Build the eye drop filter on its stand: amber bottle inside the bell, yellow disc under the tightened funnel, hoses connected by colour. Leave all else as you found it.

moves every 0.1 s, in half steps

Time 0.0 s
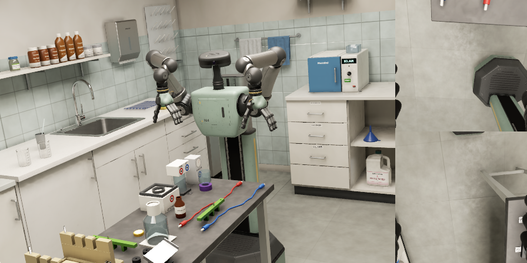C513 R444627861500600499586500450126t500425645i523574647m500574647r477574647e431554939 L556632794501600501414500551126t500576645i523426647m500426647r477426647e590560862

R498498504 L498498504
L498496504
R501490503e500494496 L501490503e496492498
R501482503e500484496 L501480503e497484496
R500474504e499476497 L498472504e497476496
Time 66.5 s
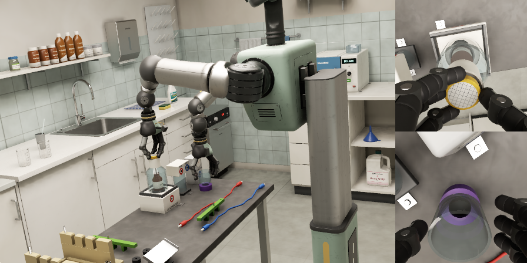C513 R487674773500600500586500552069t500455645i523543646m500542647r477542646e543555792 L440635733500600500430500428033t500528644i523495646m500477646r477492646e460539664

Ri500495500m500495500r500495500
Rt500505500i500495500m500495500r500495500 Lt500501500i500499500m500499500r500499500
Rt500505500i500495500m500495500r500495500 Lt500501500i500499500m500499500r500499500
Rt500505500i500495500m500495500r500495500 Lt500502500i500498500m500498500r500498500
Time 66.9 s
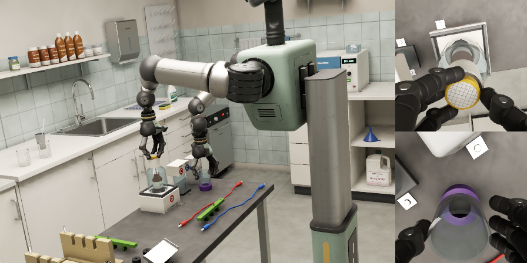C513 R487674773500600500586500552059t500461645i523537646m500537647r477537646e543555792 L440634733500600500430500428036t500529645i523494646m500475646r477491646e460539664

Rt500505500i500495500m500495500r500495500 Lt500506500i500493500m500495500r500493500
Rt500505500i500495500m500495500r500495500 Lt500509500i500484500m500491500r500484500
Rt500501500i500495500m500495500r500495500 Lt500512500i500477499m500489500r500476499
Ri500495500m500501500r500495500 Lt500513500i500470499m500488500r500471499
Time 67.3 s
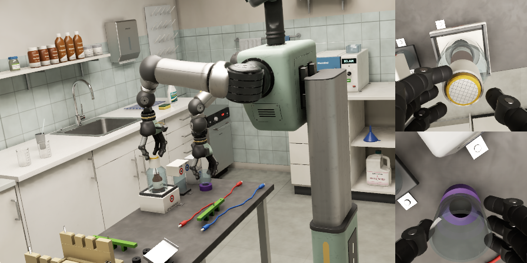C513 R487674773500600500586500552054t500463645i523532647m500534647r477532647e543555792 L440634733500600500430500428053t500538645i523478646m500466646r477474646e460539664

Rt500499500i500495500r500495500 Li500478500m500491500r500482500
Ri500495500r500495500 Lt500506500i500488501r500492501
Ri500495500m500499500r500495500 Lt500502500m500499500
Ri500495500m500499500r500495500 Lt500499500m500501500
Ri500495500r500495500 Lt500498500i500501500m500502500r500501500
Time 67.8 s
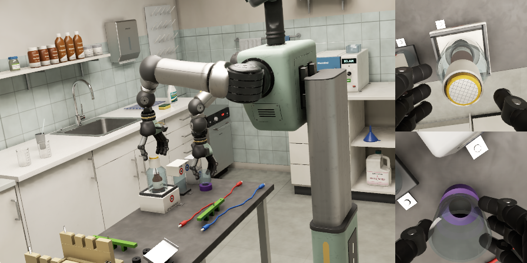C513 R487674773500600500586500552055t500462645i523527647m500535647r477526647e543555792 L440634733500600500430500428067t500544645i523461646m500460646r477461647e460539664

Rt500505500i500499500m500498500r500499500 Lt500497500
Rt500513498i500496499m500494499r500496499 Lt500497500
Rt500521495i500493497m500491498r500493497 Lt500497500
R501488498t500521495i500491497m500490498r500491497 L503490495t500497500
R501470498t500521495i500489497m500489498r500489497 L503476495
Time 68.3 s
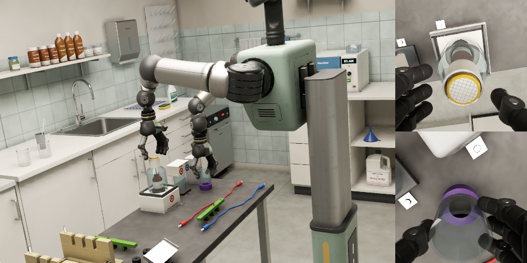C513 R487672773500600500586500552051t500465645i523525646m500533646r477525646e543555792 L440633733500600500430500428062t500541645i523462646m500461646r477462647e460539664

R499444497499492502500m500488498r500488497 L508456484499498502500e502468492
R500422496499482502500 L516440468499496502500e498444477
R499406493500476500500 L523448442498496504500e490438453
R495396491500474500500 L533476414496494503500e478456431
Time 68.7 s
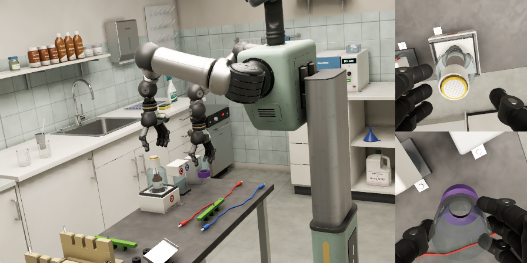C513 R487655773499600500578501563051t500465645i523525646m500533646r477525646e546545794 L443623724498600499432497426061t500540645i523462646m500461646r477462647e459528657

R492392489501474498500 L537506400496494503500e470484425
R488394488501474498500 L536526402496494503500e470504430
R483396485500472500500 L535542408496494500500e473518440
R482400482500472500500 L535552415495494502500e478524449
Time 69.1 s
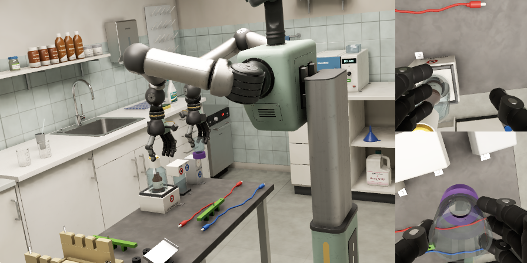C513 R484632770499600500563501578051t500465645i523525646m500533646r477525646e549531793 L451630703497600496436494423061t500540645i523462646m500461646r477462647e452527640

R477402478500472500500 L534560421496494503500e481528457
R469402472500472500500 L533566423496494503500
R459410465500474500500 L529572427496494503500
R450418456501474498500 L525580434496494503500
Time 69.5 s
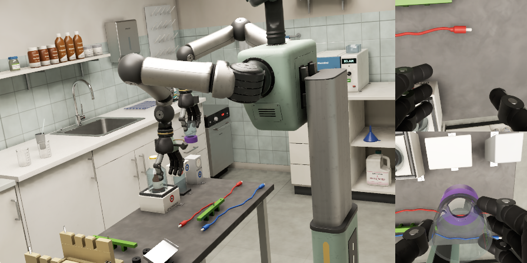C513 R476612764499600500546501589051t500465645i523525646m500533646r477525646e546519787 L458645688494600493440491421061t500540645i523462646m500461646r477462647e448534631

R440430449501472498500 L521588443496494503500
R430446442500472500500 L519594451495492502500
R425466439500474500500 L515590465496494503500
R422484436500474500500 L511584477496496503500
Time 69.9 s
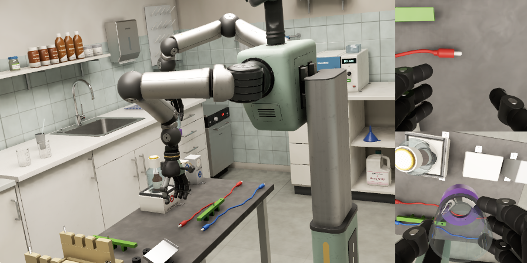C513 R462602753500600500529500596051t500465645i523525646m500533646r477525646e533513772 L461663679493599490443488418061t500540645i523462646m500461646r477462647e446547631

R425504435499474502500 L506564487496496503500
R427518436499472502500 L505544494
R432528443499474502500 L505524498
R442536450501478503500 L503508499
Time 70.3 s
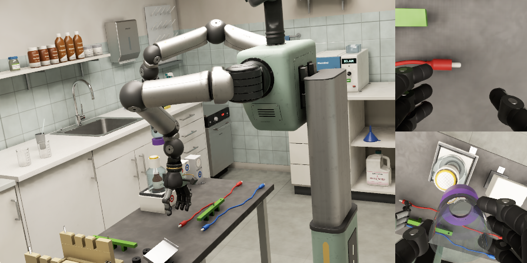C513 R444607738500600500507500600051t500465645i523525646m500533646r477525646e518517755 L462674677492599488445486418061t500540645i523462646m500461646r477462647e446555633

R460534463501482503500
R477528478500488500500
R490516493500494500500
R501506498
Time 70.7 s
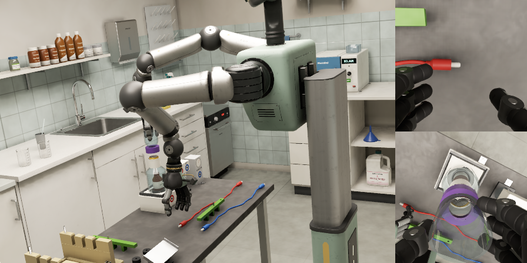C513 R438612733500600500499500600051t500465645i523525646m500533646r477525646e512523745 L461674677492599488445486418061t500540645i523462646m500461646r477462647e446555633

hold
R505498503499500502500
hold
hold
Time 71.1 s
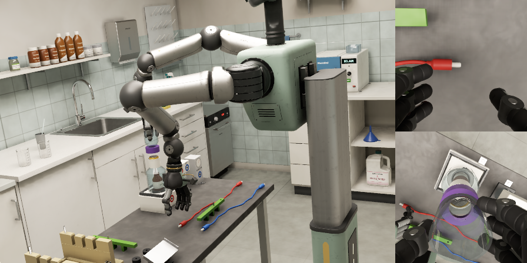C513 R438612734500600500499500600051t500465645i523525646m500533646r477525646e512523746 L461674677492599488445486418061t500540645i523462646m500461646r477462647e446555633

hold
hold
R506498501 L503498504
R508498502
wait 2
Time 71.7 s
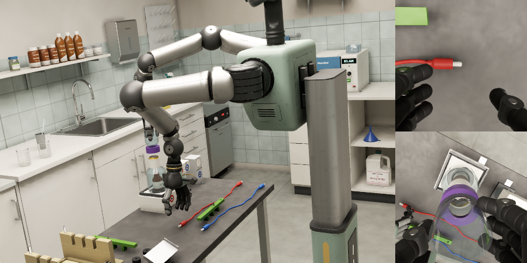C513 R439612734500600500499500600051t500465645i523525646m500533646r477525646e513523747 L461674677492599488445486418061t500540645i523462646m500461646r477462647e446555633

hold
R503512499 L507514503
R502524496 L512532508
R504528497501500498500 L510546507
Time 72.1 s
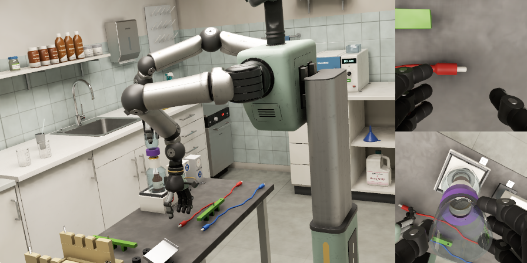C513 R438616733500600500499500600051t500465645i523525646m500533646r477525646e512524747 L463679678492599488445486418061t500540645i523462646m500461646r477462647e447558635

R504524500 L505548504
R504518500 L501538498e503542493
R504512502 L497522492e500530482
R504506500 L492510480e497512479
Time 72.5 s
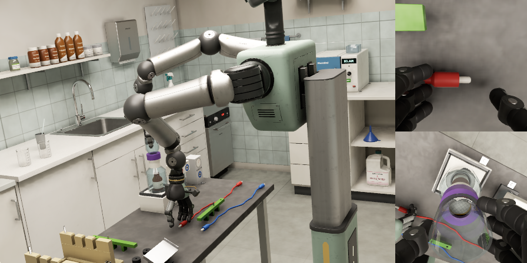C513 R438620733501600500499500600051t500465645i523525646m500533646r477525646e511527746 L462686677492599488445486418061t500540645i523462646m500461646r477462647e448566634

L487500476e495502473
L485498471e494496471
L484498468
L487494472
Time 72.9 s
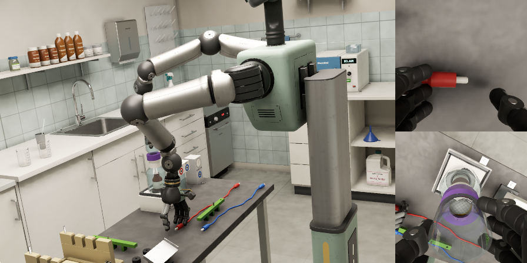C513 R438620733500600500499500600051t500465645i523525646m500533646r477525646e511527746 L458686671492599488445486418061t500540645i523462646m500461646r477462647e446565628

L493486481
L500464496
L505438504
L512420503
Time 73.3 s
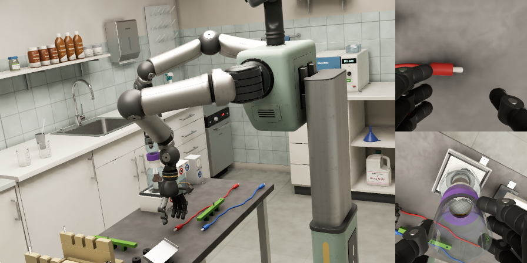C513 R438620733500600500499500600051t500465645i523525646m500533646r477525646e511527746 L458677670492599489445486418061t500540645i523462646m500461646r477462647e445560624

L519416498e496448489
L540436491e499462497
L563466484500502500500e499484502
L584502478e500512513
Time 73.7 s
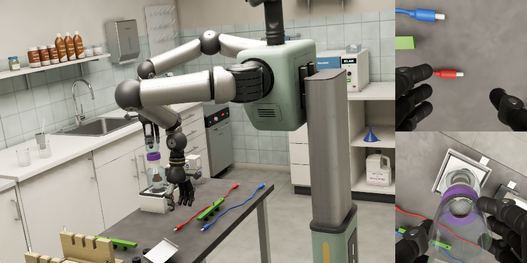C513 R438620733500600500499500600051t500465645i523525646m500533646r477525646e511527746 L468666667492599489444486418061t500540645i523462646m500461646r477462647e445552622

L591526477
L587532480
L578528482500502500500
L558518486
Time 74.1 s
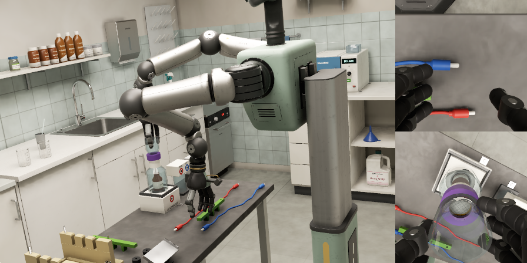C513 R438620733500600500499500600051t500465645i523525646m500533646r477525646e511527746 L485672662492599489443486419061t500540645i523462646m500461646r477462647e446561628

L538506490
L520500494
hold
hold
hold
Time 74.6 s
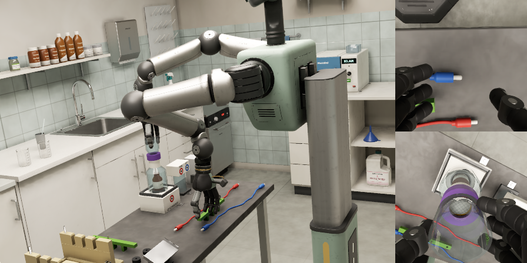C513 R438620733500600500499500600051t500465645i523525646m500533646r477525646e511527746 L489673661492599489443486419061t500540645i523462646m500461646r477462647e447563630

R504498500499516502500t500522495i500488497m500488498
R504500500499544502500t500522494r500488497
R506502501500568500500
R504502500500582500500
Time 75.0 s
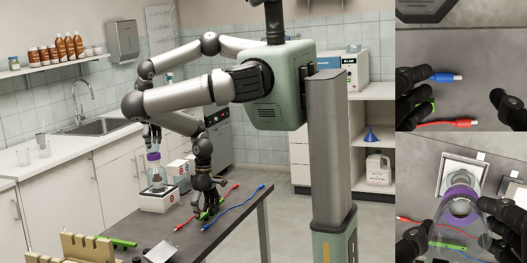C513 R438620733500600500520500598051t500465645i523525646m500533646r477525646e511529747 L489673661492599489443486419061t500540645i523462646m500461646r477462647e447563630

R504504500500588500500
R503502499500590500500
R503502499500588500500
R503502499500588500500
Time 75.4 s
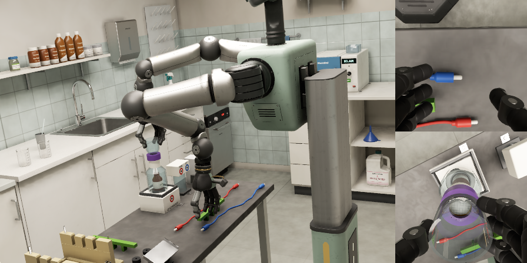C513 R439620733500600500581500558051t500465645i523525646m500533646r477525646e510534748 L489673661492599489443486419061t500540645i523462646m500461646r477462647e446563630

R503502499500590500500
R503500499500588500500
R504500497502588501500
R503502499502590501500
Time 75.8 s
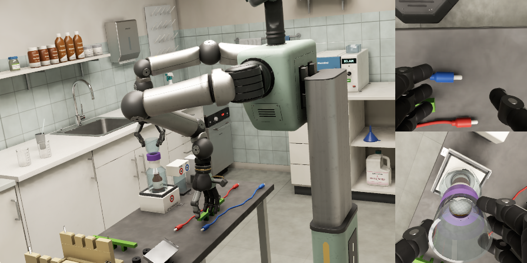C513 R439620733501600500600499495051t500465645i523525646m500533646r477525646e509538749 L489673662492599489443486419061t500540645i523462646m500461646r477462647e447563630

R503502499499590502500
R503502499499588502500
R503500499502588501500
R503500499502590501500
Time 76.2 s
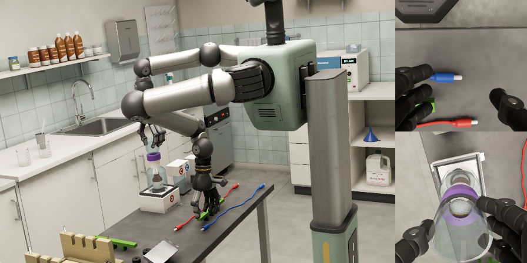C513 R439620733500600500575500434051t500465645i523525646m500533646r477525646e509540749 L489673662492599489443486419061t500540645i523462646m500461646r477462647e447563630

R503502499500590500500
R503502499500588500500
R503502499502588501500
R503500499502588501500
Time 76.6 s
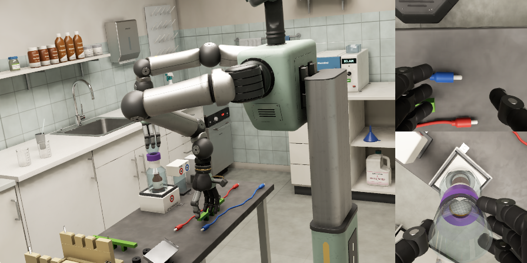C513 R439620733500600500518500402051t500465645i523525646m500533646r477525646e509540749 L489673661492599489443486419061t500540645i523462646m500461646r477462647e447563630

R502502501500590500500
R502502501500590500500
R504500500500590500500
R504502500501590498500
